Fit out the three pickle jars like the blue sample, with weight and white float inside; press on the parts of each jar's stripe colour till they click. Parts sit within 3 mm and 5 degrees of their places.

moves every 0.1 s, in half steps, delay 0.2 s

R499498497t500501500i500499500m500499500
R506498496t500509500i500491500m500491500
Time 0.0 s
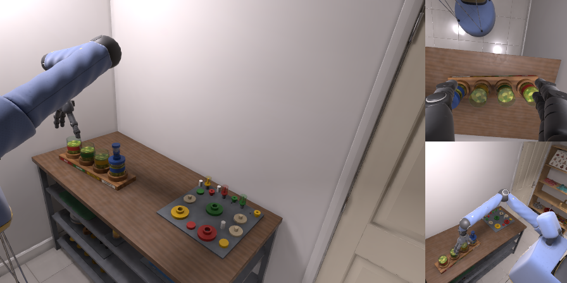C526 R320662585500600500419500558152t500408677i515590678m485590678e400545517

R518498495t500512500i500488500m500488500
R543496489t500511499i500489499m500489499
R569494484t500508499i500490499m500490499
R592494477t500506500i500489500m500489500
R605494474t500506500i500488500m500488500e580492456
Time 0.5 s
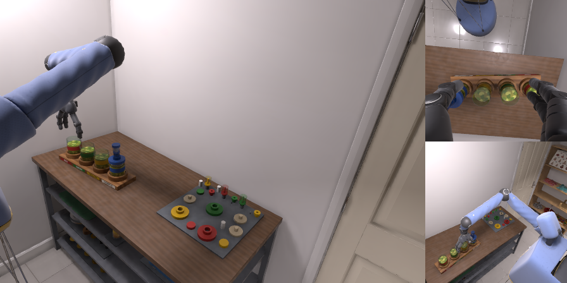C526 R331662583500600500419500558127t500424676i515573678m485573678e407545514

R610494472t500506500i500488500m500488500e583490450
R609492474500500500500t500507500i500488500m500488500e579492449
R607494475t500508500i500488500m500488500e577496448
R607494475t500509500i500488500m500488500e574496444
R608494477t500509500i500488500m500488500e570498444
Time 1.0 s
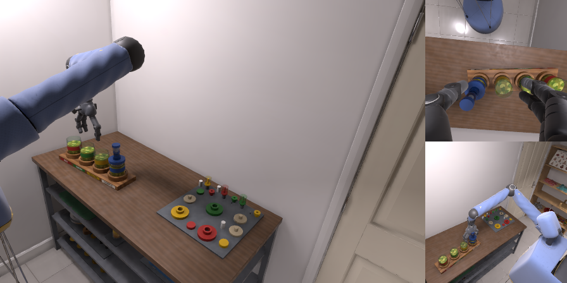C526 R360661576499600500419499558098t500434677i515555678m485555678e429542501

R608496475t500509500i500488500m500488500e566500444
R608498475t500509500i500488500m500488500e564500444
R606500476500500500500t500510500i500488500m500488500e560500442
R606504476t500511500i500488500m500488500
R607506475t500512500i500488500m500488500
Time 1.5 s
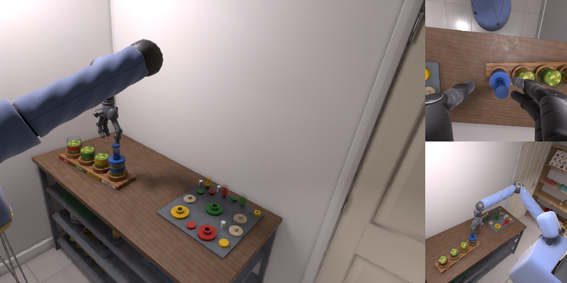C526 R386660571499600501419499558069t500447677i515538678m485538678e447541485

R607510475t500512500i500490500m500490500
R607514475t500512500i500495500m500495500e549512448
R606516476501502498500t500512500i500497500m500497500e544510448
R606518476t500512500e542512449
R604522476500500500500t500509497i500491498m500491498e540520452
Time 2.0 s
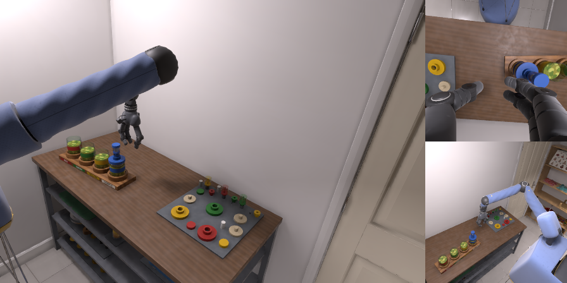C526 R415664565498600501419498558038t500466677i515526678m485526678e460543470

R604524476500500500500t500503500i500499500m500499500e538524456
R603528477t500509497i500494498m500494498e535524459
R603530477t500500501i500503501m500503501e531524462
R601530477t500499501i500503501m500503501e529526465
R602530475e528526464
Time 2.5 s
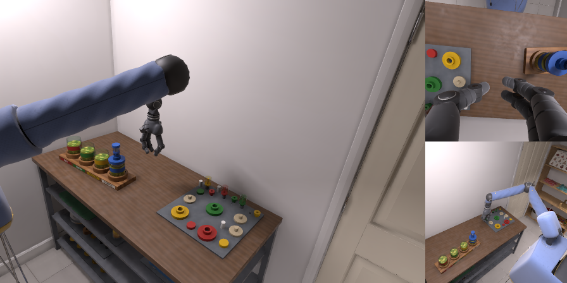C526 R446672559498600501419498559023t500476675i515522677m485522677e470548458

R602532475e525528470
R601532477e522528473
R601532477503500499500e520526476
R601534477
R599540478e524552482
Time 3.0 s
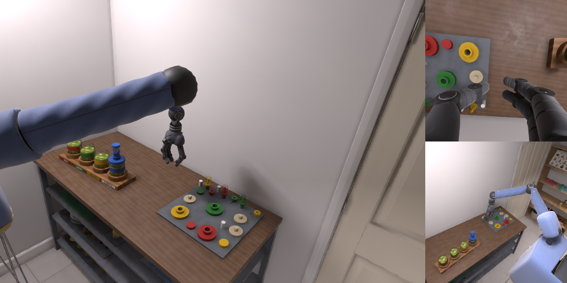C526 R470680554497600501419497559027t500474676i515524678m485524678e476554450

R592550479e524568487
R572560483
R548562487
R520550494
R504532497
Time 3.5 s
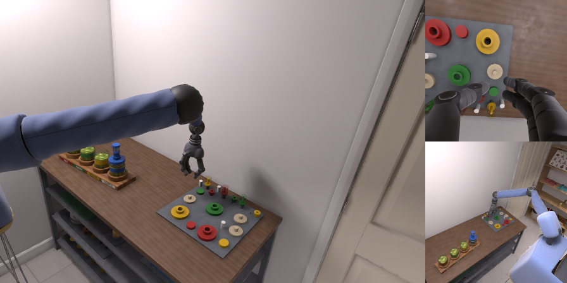C526 R492695549497600502419497559027t500474676i515524678m485524678e481567446

R496516500
R496506500
hold
hold
hold
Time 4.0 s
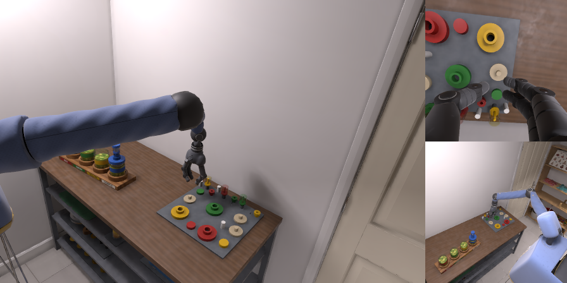C526 R493700549498600502419497559027t500474676i515524678m485524678e481570446

hold
hold
R494494499
R494492499
hold
R496496498
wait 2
R496504500
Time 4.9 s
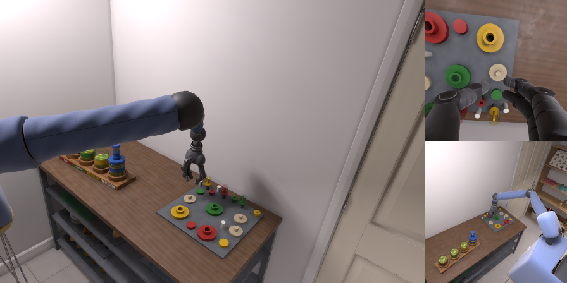C526 R493700549498600502419497559027t500474676i515524678m485524678e482570446

R493512501
R490532502
R489554504
R490574502497500501500e494546528
R496580500e494550528
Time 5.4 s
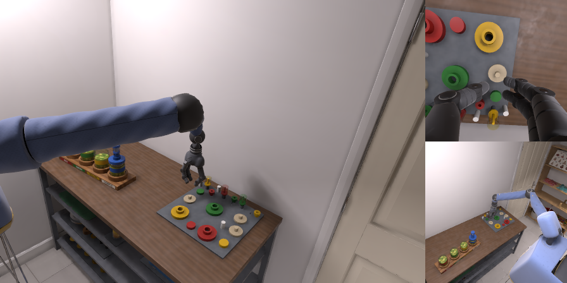C526 R491709550498600502419497559027t500474676i515524678m485524678e481574448

R496572498e498552519
R496554498e498542514
R496534498
R496520500
R497508501
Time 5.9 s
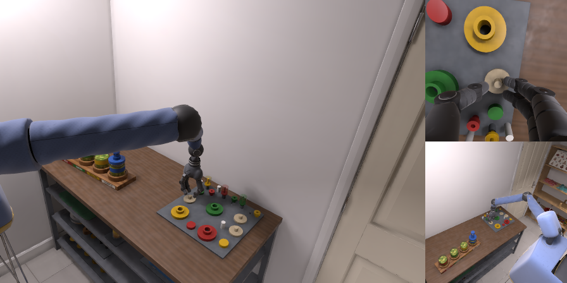C526 R491724550497600501419497559027t500474676i515524678m485524678e480584453

hold
R496498498
hold
hold
R498498499t500501500i500498500m500498500
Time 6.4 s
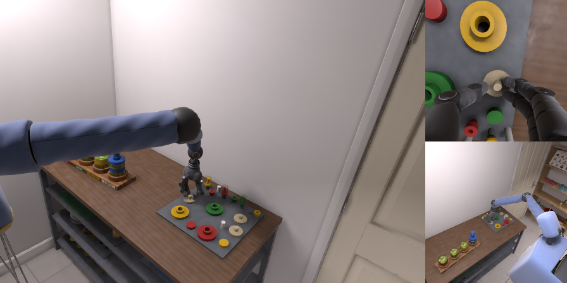C526 R491725550497600501419497559027t500474676i515524678m485524678e480585453

R498502499t500505500i500495500m500495500
Ri500495500m500495500
R498500499t500505500i500495500m500495500
R498498499t500505500i500495500m500495500
R496500498t500505500i500495500m500495500
Rt500505500i500495500m500495500
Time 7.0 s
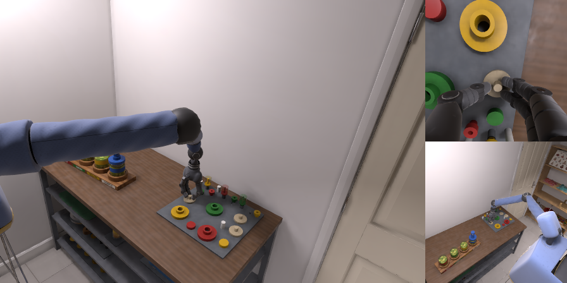C526 R491726550497600501419497559016t500480676i515518678m485518678e480585453

Rt500502500i500495500m500495500
Ri500498499m500498499
Rt500505498i500496498m500496498
Rt500509496i500494497m500494497
Rt500510496m500493497
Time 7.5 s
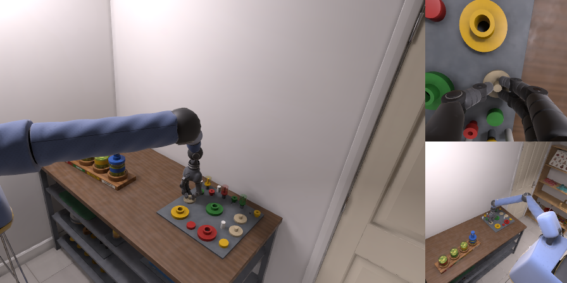C526 R491726550497600501419497559009t500483677i515514678m485515678e480586453

Ri500493497m500493497
R498496499
Ri500494498
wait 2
R497484501
R493468501
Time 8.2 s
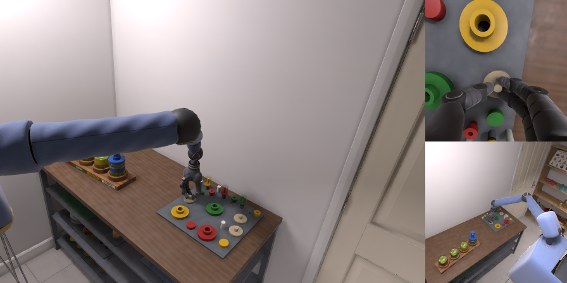C526 R491727550497600501419497559007t500485676i515513678m485514678e480586453

R478444505
R458428509e498464499
R435422516e493456506
R417428521e489464515
R405436524500500500500e487472518
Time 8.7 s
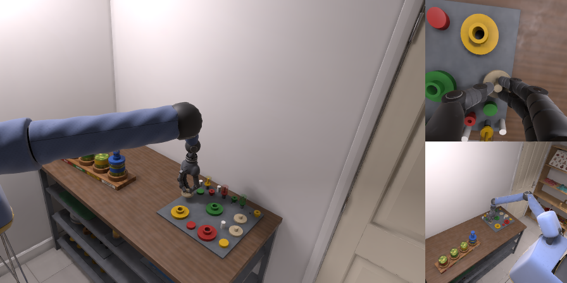C526 R484713551498600502419497559007t500485676i515513678m485514678e480577452

R404438526e485472522
R403442523e484476526
R401442522e482478529
R400442524e479474532
R400442524e474472537
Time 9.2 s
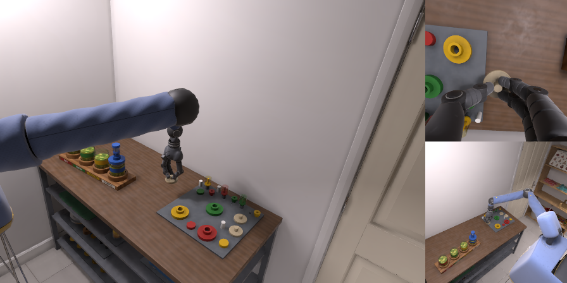C526 R459698557498600502419497559007t500485676i515513678m485514678e477569456

R402442525e475474535
R401442522e474476537
R400442524e471476539
R400442524e469474538
R402442525e469478538
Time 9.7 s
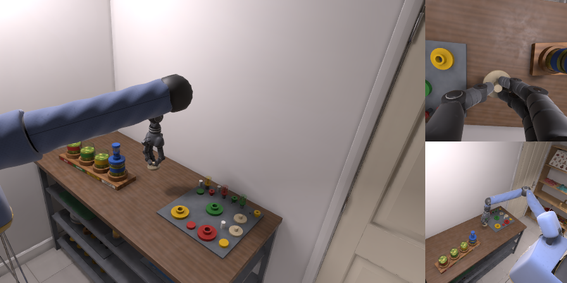C526 R434684563498600502419498559007t500485676i515513678m485514678e470560465

R403442523e465476541
R400442524e463476542
R400446524e460476543
R398452525e454474547
R396456524e440452549
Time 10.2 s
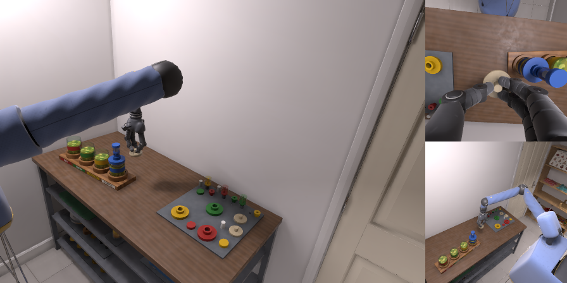C526 R409670569498600502419497559007t500485676i515513678m485514678e460553476

R392464525e435452549
R391472526e438474553
R391488526e443498555
R391502526502500501500e444510558
R392520527e444522560
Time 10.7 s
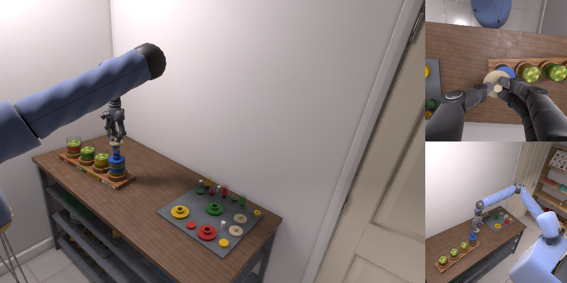C526 R379663577498600501419498559007t500485676i515513678m485514678e444544489

R395532526e443532562
R399546523e443540562
R402554521e442544559
R407560521e440550558
R409558520e440550554
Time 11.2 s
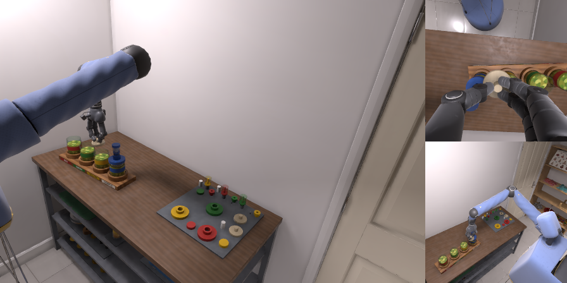C526 R355672582498600501419498559007t500485676i515513678m485514678e427551505

R421550518e446544545
R436542514e454538536
R458526509
R474514503
R487506500
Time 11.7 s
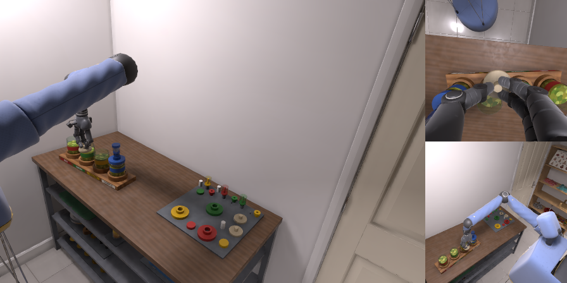C526 R337685587498600501419498559007t500485676i515513678m485514678e414560516

hold
R498498499
hold
hold
B502501501
B509504504
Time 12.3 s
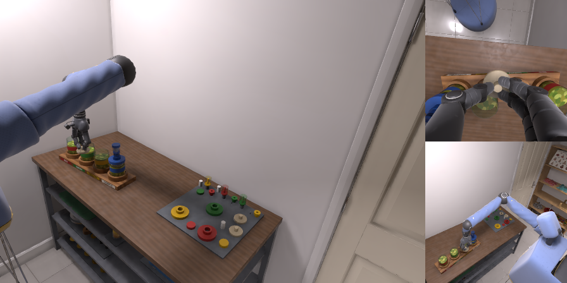C526 R336686587498600502419497559007t500485676i515513678m485514678e413561517

R497498501 B518508509
B527512514
B534515518
B540517521
B543519523
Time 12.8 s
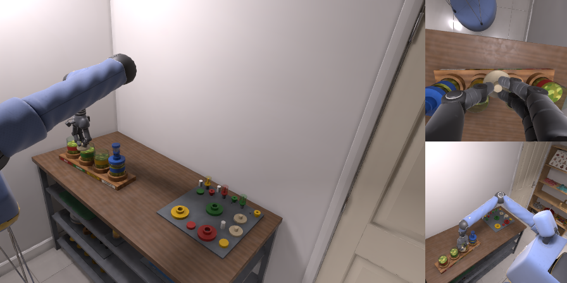C526 R331686602497600502417497555007t500485676i515513678m485514678e411562532

B543519523
B541519522
B537517520
B532514517
B524510513
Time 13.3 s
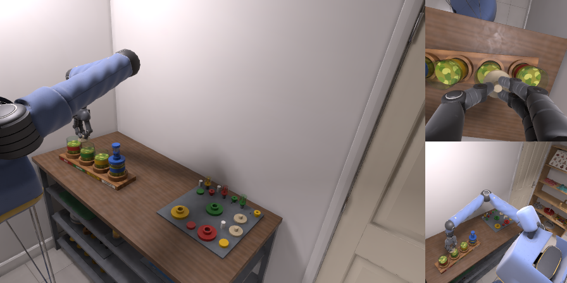C526 R320686627498600502413497549007t500485676i515513678m485514678e406561564

B514506508
hold
hold
hold
hold
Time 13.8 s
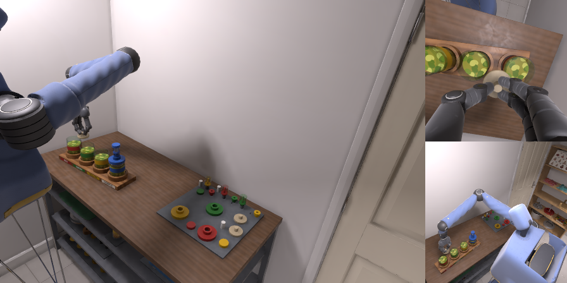C526 R317686632498600502412497547007t500485676i515513678m485514678e404561574

hold
hold
hold
hold
R486490498
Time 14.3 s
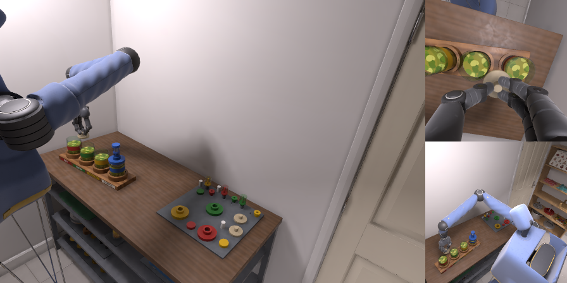C526 R317686633497600502412497547007t500485676i515513678m485514678e404561574

R471486502
R446476506
R428472508
R429482506
R443502504e449508514
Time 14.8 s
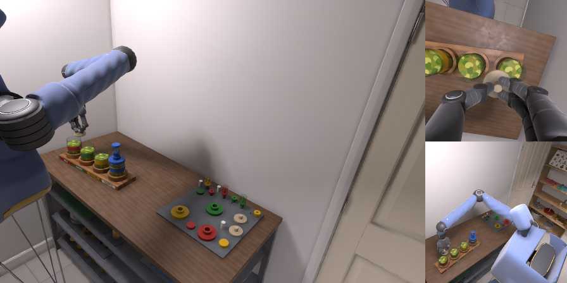C526 R306682634497600502412497547007t500485676i515513678m485514678e396560576

R466514502e469512510
R487518499
R501512498
R502506496
hold
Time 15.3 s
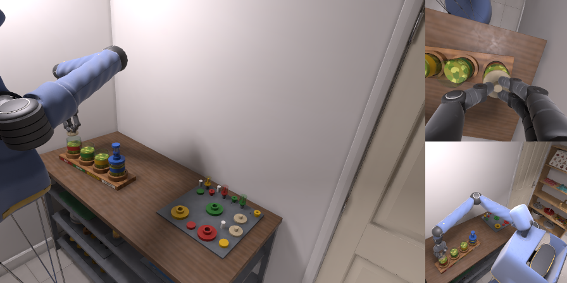C526 R300686635498600501412497547007t500485676i515513678m485514678e389563578

hold
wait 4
R501498498
hold
hold
hold
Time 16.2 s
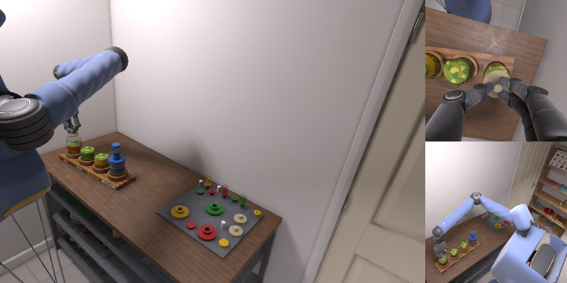C526 R300686634497600502412497547007t500485676i515513678m485514678e389563578

R501508498
R500520500
R500526500
R498526499
R499528497
R499530497t500509496i500495499m500492497
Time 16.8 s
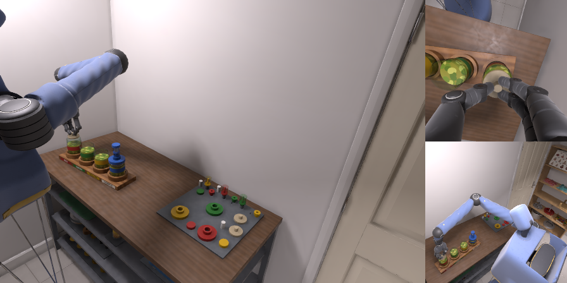C526 R301691635497600501412497547007t500485676i515513678m485514678e389567579

R499528497
R499528497e494516504
R499522497e494514504
R498514499t500507498i500496499m500494498
R498506499t500502499i500499499m500498499
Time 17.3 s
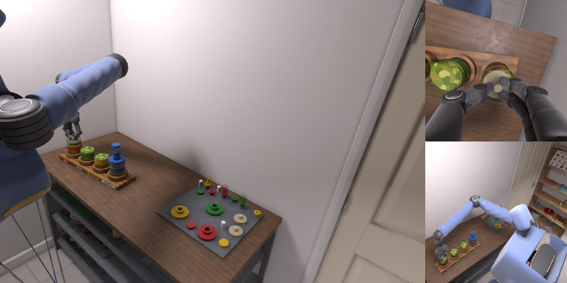C526 R301699634498600501412497547006t500485676i515513678m485514678e388571580

Rt500499500i500501500m500501500
R501496498t500498500i500502500m500502500
R501492498t500500499i500501500m500500499
R499488497t500499500i500501500m500501500
R499484497t500494500i500506500m500505500
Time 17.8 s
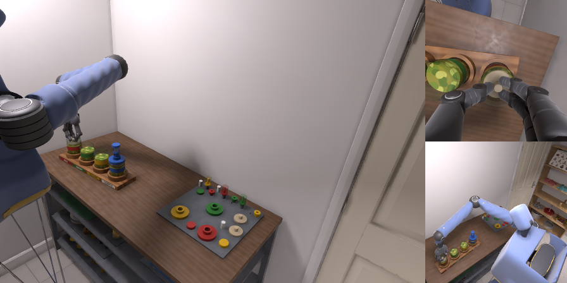C526 R301700635497600502412497547010t500483676i515515678m485516678e388572580

R499488497t500495501
hold
hold
Rt500498500
R499496497
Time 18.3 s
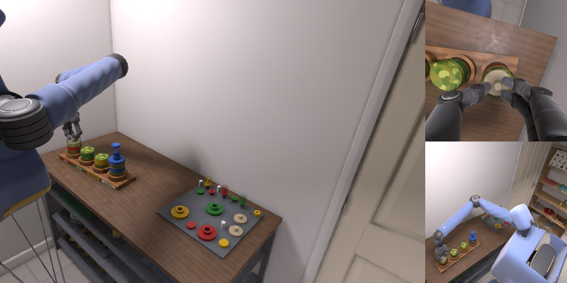C526 R301698634497600502412497547019t500479676i515521678m485521678e389571580

R501484498
R504468495t500494501i500503500m500503500
R523450489
R546438477t500497500m500503500
R573438466e578456470
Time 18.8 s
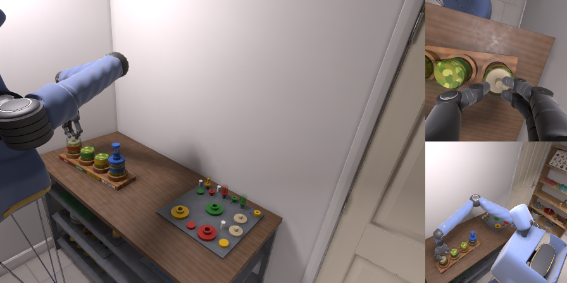C526 R304691633498600502412497547027t500474677i515523678m485523678e391567578

R590450454e590456463
R601464450e599466458
R602470451e598474455
R602472451e598478451
R602472452e595480447
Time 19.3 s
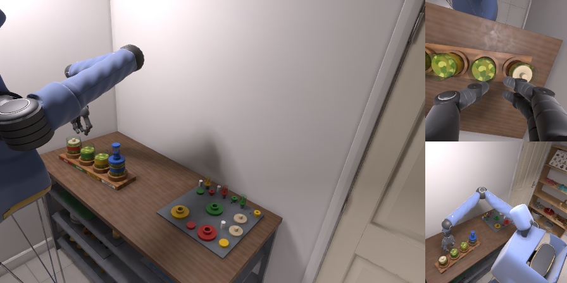C526 R325681623497600503412496547028t500474676i515524679m485525678e415556568

R602472452e592480444
R602472452e588480439
R600472452e585480436
R598472451e585482431
R600472452e582482428
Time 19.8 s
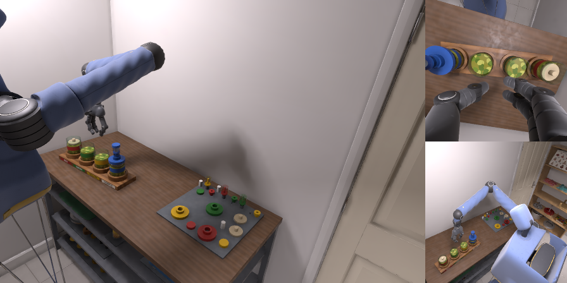C526 R355673610497600502412496547028t500474676i515524679m485525678e440550552

R600476452e579486424
R602480451e577490421
R602482451e574492417
R602486451e570494416
R601492450
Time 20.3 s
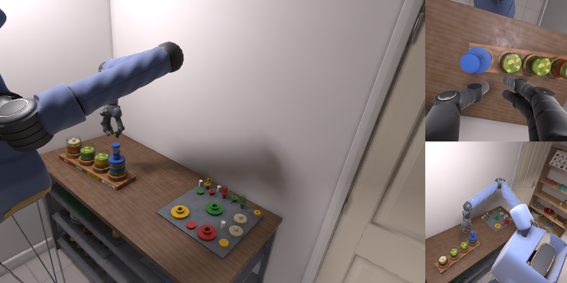C526 R383668597497600502412496547028t500474676i515524679m485525678e461546531

R602498451498502499500
R602502452e559510415
R602506452e556510413
R602510451e551514414
R601514450e549520413
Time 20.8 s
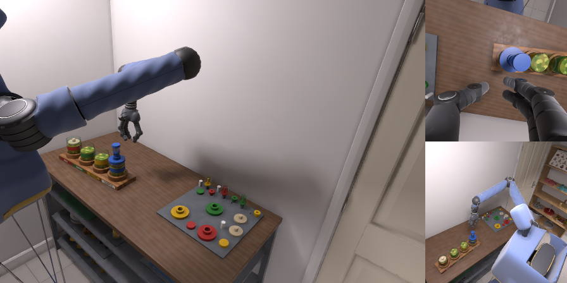C526 R410669585497600502412496547028t500474676i515524679m485525678e478547508

R601518450e548526412
R600522452e545530413
R600524452e540530415
R600526452e533528419
R599524453e530530421
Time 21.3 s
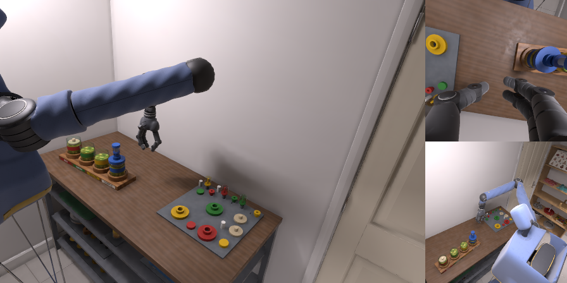C526 R435674574497600502412496547028t500474676i515524679m485525678e491553485

R599524453499500497500e527530422
R600524452e523528422
R600526452e519528425
R600524452e516526428
R598526451
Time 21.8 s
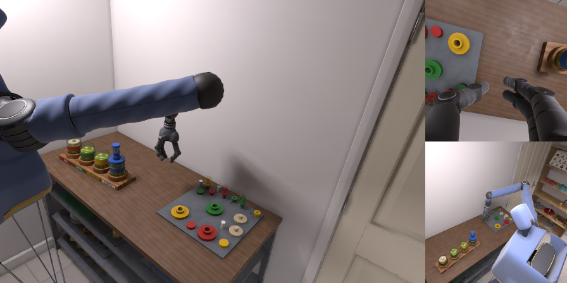C526 R465682561497600501412497547028t500474676i515524679m485525678e497560464

R599524453
R599524453e510528441
R599524453e507524446
R600524452e506524450
R600524452e504524453
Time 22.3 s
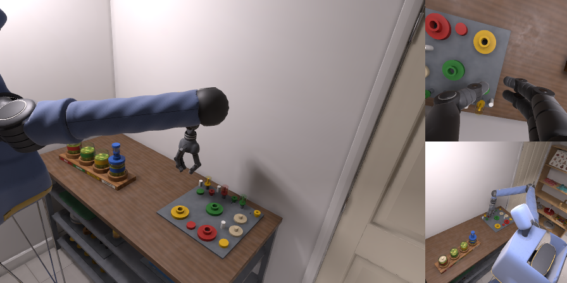C526 R489689550497600501412496547028t500474676i515524679m485525678e500566447

R598524451
R600526452e505542460
R600524452e504542467
R601526450
R600524452
